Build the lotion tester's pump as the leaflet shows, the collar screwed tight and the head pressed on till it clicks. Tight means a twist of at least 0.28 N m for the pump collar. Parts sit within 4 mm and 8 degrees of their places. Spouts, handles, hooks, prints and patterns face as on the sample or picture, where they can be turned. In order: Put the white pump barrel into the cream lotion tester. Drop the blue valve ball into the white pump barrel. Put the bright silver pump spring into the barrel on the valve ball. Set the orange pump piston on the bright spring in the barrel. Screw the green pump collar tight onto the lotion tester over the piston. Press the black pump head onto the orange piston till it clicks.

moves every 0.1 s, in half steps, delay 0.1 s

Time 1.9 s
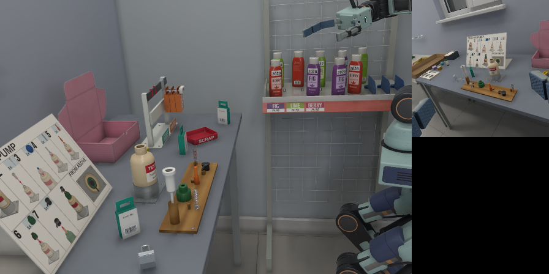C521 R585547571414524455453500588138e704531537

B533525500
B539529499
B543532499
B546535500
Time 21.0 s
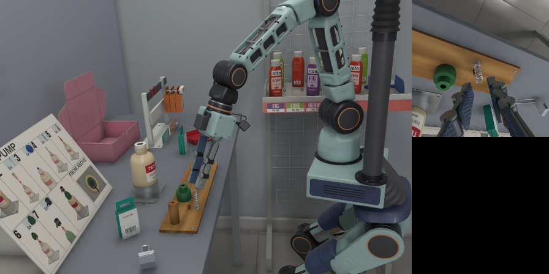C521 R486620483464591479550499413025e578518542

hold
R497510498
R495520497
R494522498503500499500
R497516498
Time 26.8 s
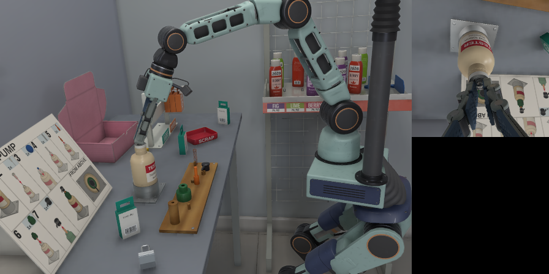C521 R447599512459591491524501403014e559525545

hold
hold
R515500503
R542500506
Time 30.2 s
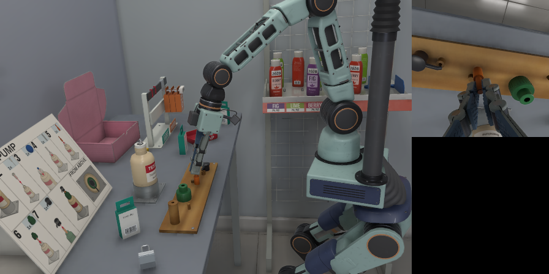C521 R484628516471595491527499404008e578518547

R500472500
R493452500499500502500
R482436498498500506500
R472426496498502511500
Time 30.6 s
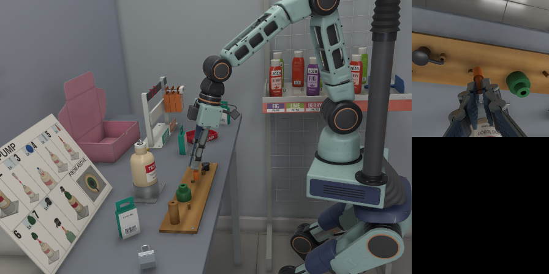C521 R483620516470595491527499404008e581517547

R460414495497502515500
R453412496495502518500
R447414494494502520500
R444418494494502520500
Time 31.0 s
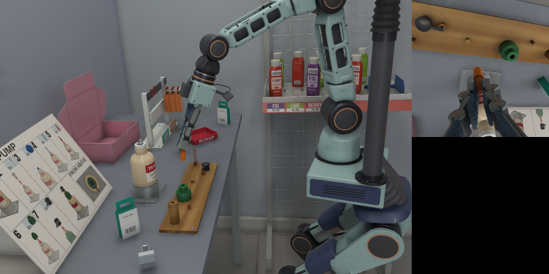C521 R475604515460591489526500403008e584517547

R438420493494502520500
R438430493495502518500
R436442492496502517500
R441458492497502512500
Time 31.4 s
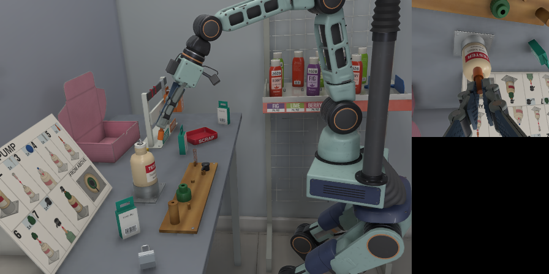C521 R460586514447584486524500403008e581517547

R451480494497500508500
R469494496498500506500
R487498498
hold
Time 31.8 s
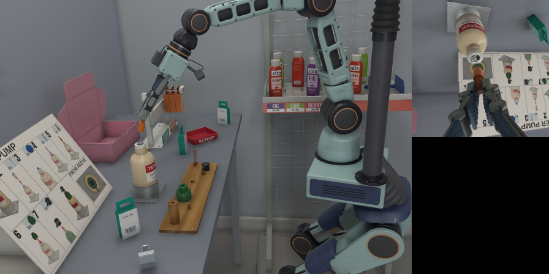C521 R451582513443581486524499403008e576518547

hold
R500502500
R502516504
R505530508499500502500
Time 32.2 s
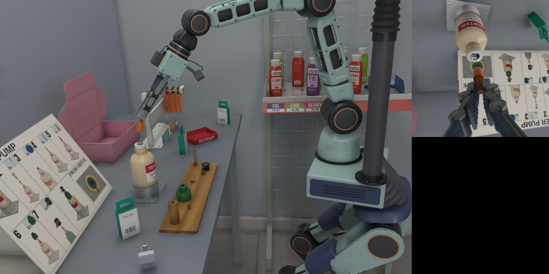C521 R451583513442580485524499403008e577518547

R501528506
R499520502
R497512498
R498506499
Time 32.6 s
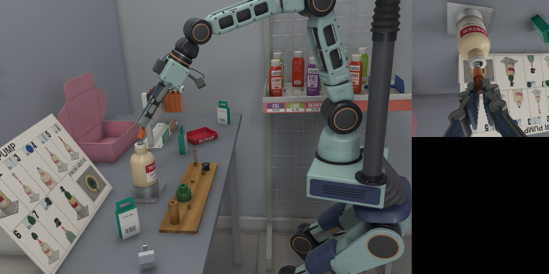C521 R451588514441580485524499403008e577518547

R496502499
R496502499
R494502498501500498500
R494500498502500494500
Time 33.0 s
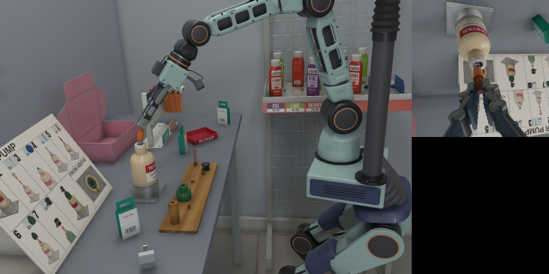C521 R450588513442580485523499403008e575519547

R491504496504500483500
R488506497506500473500
R491504499506500480500
hold
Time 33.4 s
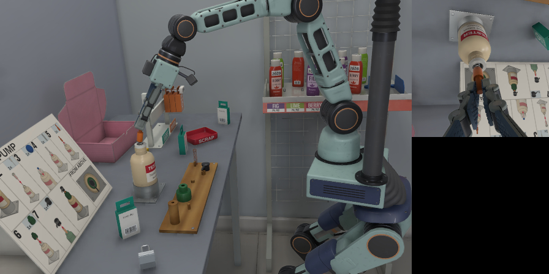C521 R448589513453588488523499403008e567521547

R503498499
hold
hold
hold
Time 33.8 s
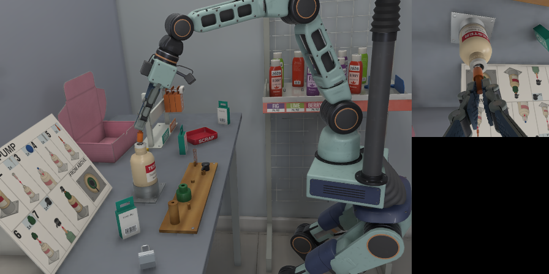C521 R448589513454588489523500403008e565522546

R491502496503500485500
R486504493506500473500
R484510492506500473500
R493508496504500483500
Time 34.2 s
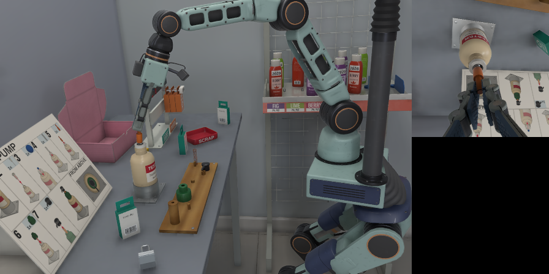C521 R446590512467594491523499403008e554528544

R497508498
R500510500501500498500
R499512502
R499516502
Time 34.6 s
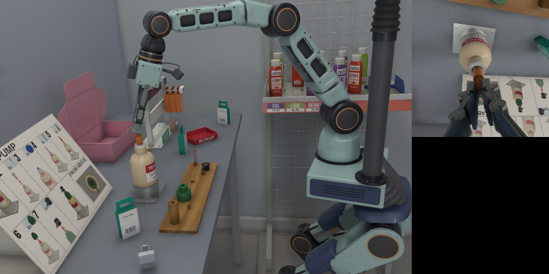C521 R446591511470595492524499403008e551530543

R499518502
R500520500
hold
hold
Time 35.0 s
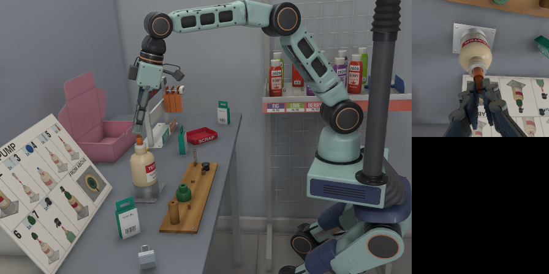C521 R446592512469595492524499403008e551530544

R498522499
R498526499
R498526499
R497526501
hold
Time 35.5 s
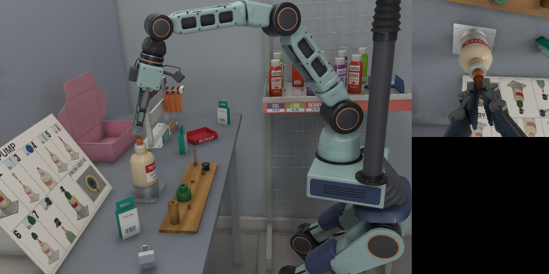C521 R446593512469595492524499403008e551530544

hold
hold
R498510499
R498504499499500497517
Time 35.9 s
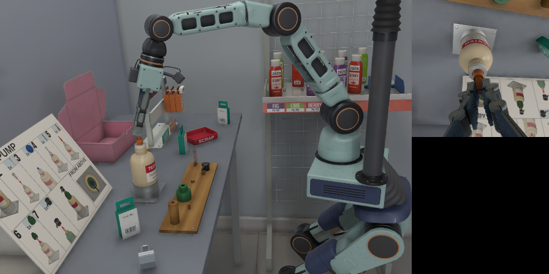C521 R446593512470595492524499403008e551530544

R500502500
hold
hold
R500496500500500500531
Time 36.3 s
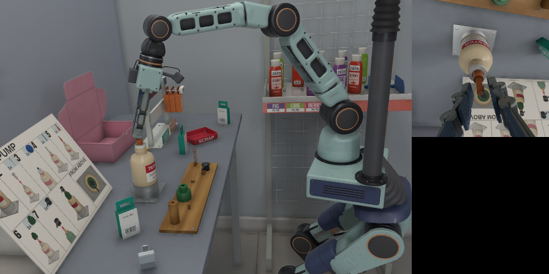C521 R446593511470595492524499403025e551530544

R506476499500498500500
R517456496501494498500
R534456489502482497500
R549474477503468492500
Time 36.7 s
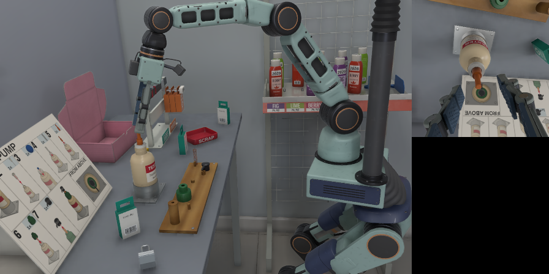C521 R449587511471595491527499404057e552529544

R564508468506452487500
R571542460509440487500
R564566460512430486500
R556578465514426485500
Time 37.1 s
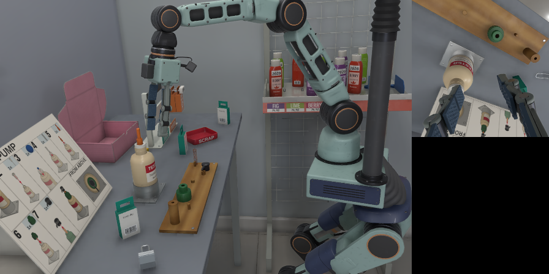C521 R464593503485598487567500426057e556527545

R548590470516424487500
R544592473517426489500
R532590480514436493500
R520584487513448494500
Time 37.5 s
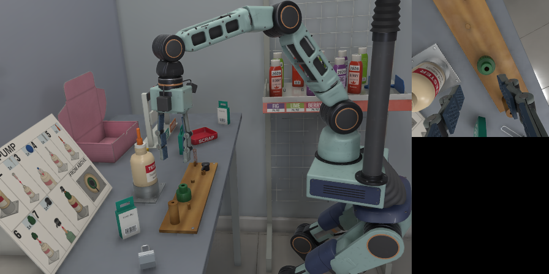C521 R472610497498600494594500465057e552529543

R512570493509464497500
R507552497506480499500
R503526499502490501500
R500508500
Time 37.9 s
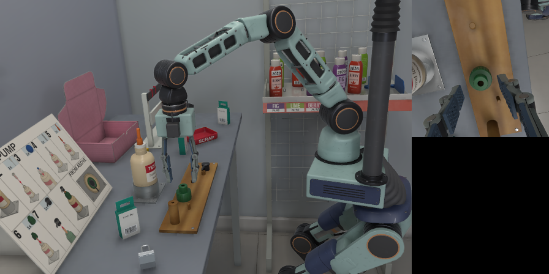C521 R475624496501600500599499489057e548533542

hold
R500500500
R500502500
R500516500
R500532500501502498500
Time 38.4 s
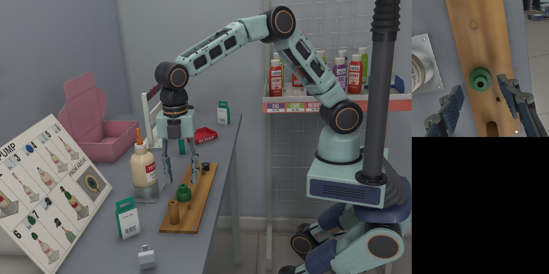C521 R475624496500600500599500489057e547533542

R500538500
R500534500
R500528500
R500522500
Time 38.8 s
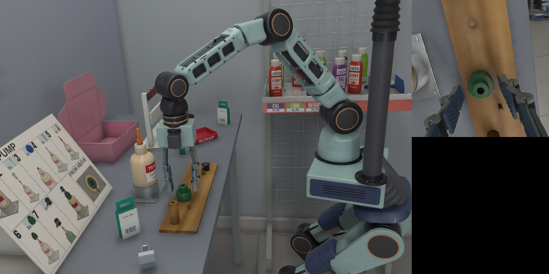C521 R475631496501600500599499489057e545534541

R500514500
R500508500
hold
hold
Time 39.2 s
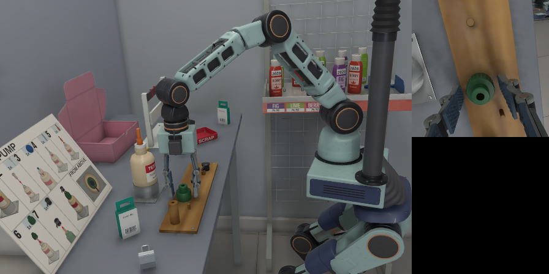C521 R475635496501600500599499488057e544535541

R500500500499500502479
hold
hold
hold
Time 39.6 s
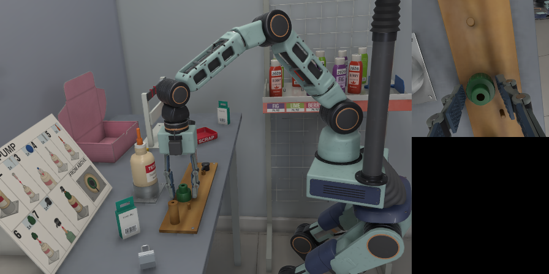C521 R475635496500600500599500488040e545535541

hold
hold
R500500500500500500494
hold
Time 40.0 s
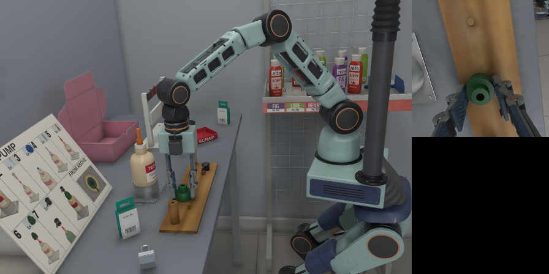C521 R475635496500600500599500488040e545535541

hold
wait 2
R500496500
R500486500e498488499
R500472500e498474499
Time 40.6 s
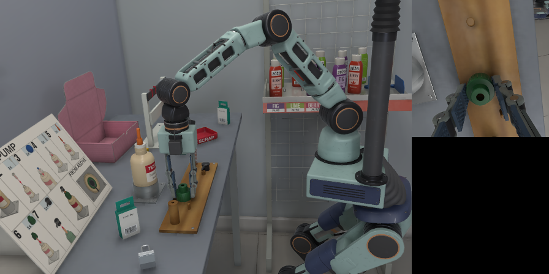C521 R475634496500600500599500488040e545534541

R500460500e498462499
R500452500e501458498
R500450500e501456498
R500458500e498460499
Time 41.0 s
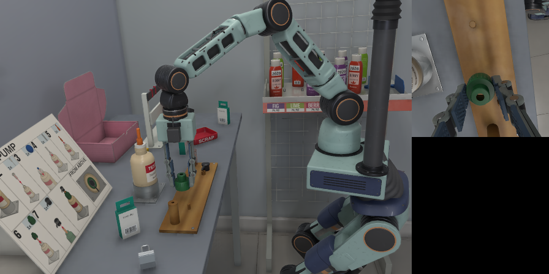C521 R475625496500600500599500488040e545527541

R500462500e498462499
R500462500e498462499
R500460500e498462499
R500460500e498460499
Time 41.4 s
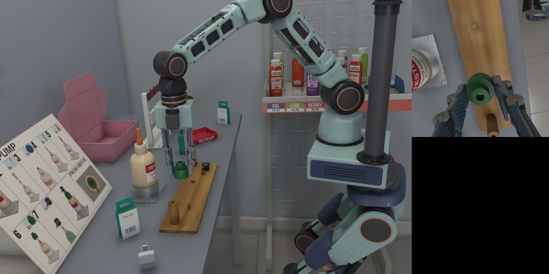C521 R475615496500600500599500488040e545516541

R502462501e498460499
R502460501e500460500
R500462500e498462499
R500464500e496462499
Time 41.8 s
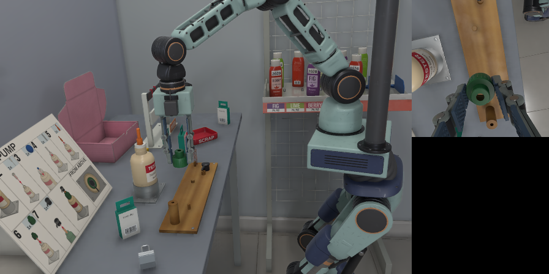C521 R475606496500600500599500488040e545507541

R500474500e494464498
R500486500e496478499
Re498494499
hold
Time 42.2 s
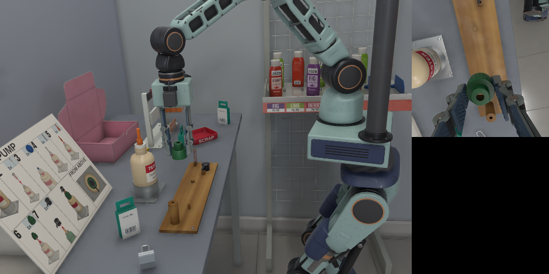C521 R475603496500600500599500488040e545502541

hold
hold
R493480503500482500500
R486462507500462500500
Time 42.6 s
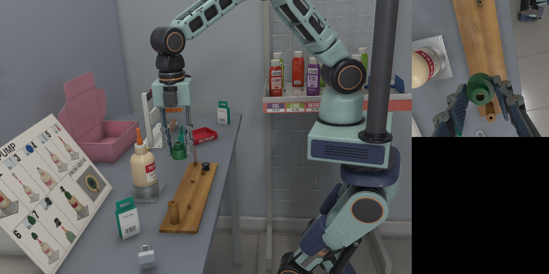C521 R474601496500600500600500494040e545503542

R480456513500446500500
R474460514499434497500
R469462515501430498500
R467466517500430500500
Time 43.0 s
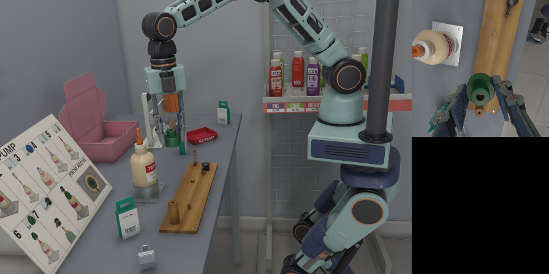C521 R469592499501600500592499539040e542505545

R470470516499432502500
R469474518500430500500
R467478517500430500500
R464480519500430500500
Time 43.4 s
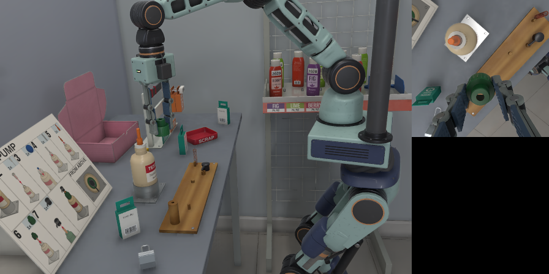C521 R463587502501600500565500576040e539507547

R463480521500430500500
R463482521500430500500
R456488524500430500500
R454494527499434502500
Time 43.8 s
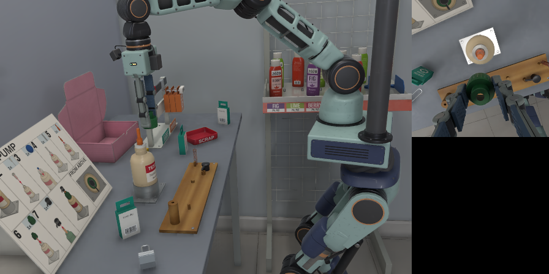C521 R453582508501600500512500599040e531516549

R457504522499448502500
R466510519502466501500
R480510509502482501500
R493504503
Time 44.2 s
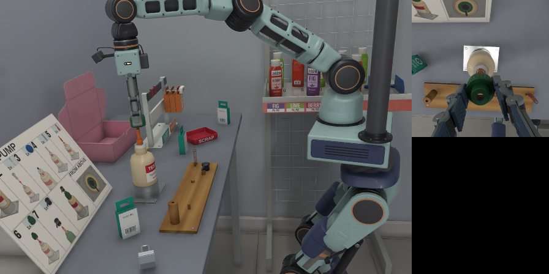C521 R446584512501600500485501599040e526522548

hold
hold
R500518500
R500536500
